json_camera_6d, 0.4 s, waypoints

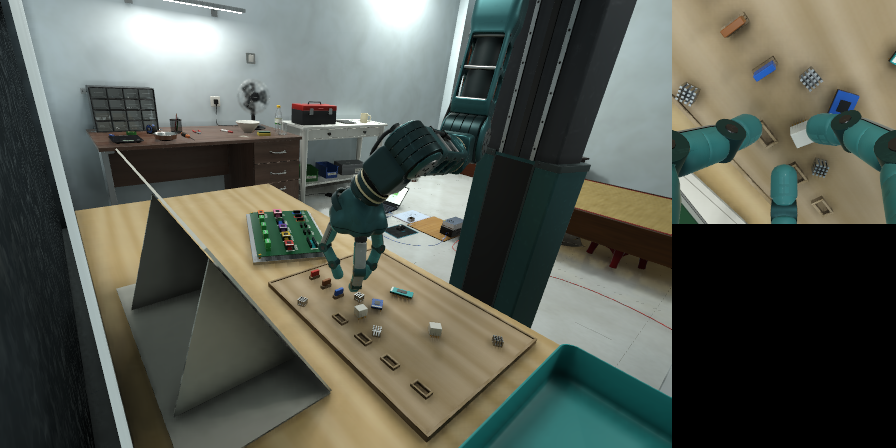R 29 91 607, -7 91 40, 91 23 -36, 34, tips 0 -25 153, 22 13 153, -22 12 152. Base. Camera 400, 7 -92 -39
{"arm": {"position": [0.029, 0.091, 0.607], "rotation": [0.420, -0.339, 0.842, 0.905, 0.225, -0.361], "gripper": 0.034, "thumb": [0.000, -0.025, 0.153], "index": [0.022, 0.013, 0.153], "middle": [-0.022, 0.012, 0.152]}, "base": [0.000, 0.000, 0.000]}

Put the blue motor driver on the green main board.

{"arm": {"position": [0.074, 0.104, 0.623], "rotation": [-0.235, -0.400, 0.886, 0.970, -0.034, 0.242], "gripper": 0.034, "thumb": [0.000, -0.026, 0.153], "index": [0.022, 0.012, 0.153], "middle": [-0.022, 0.013, 0.152]}, "base": [0.000, 0.000, 0.001]}
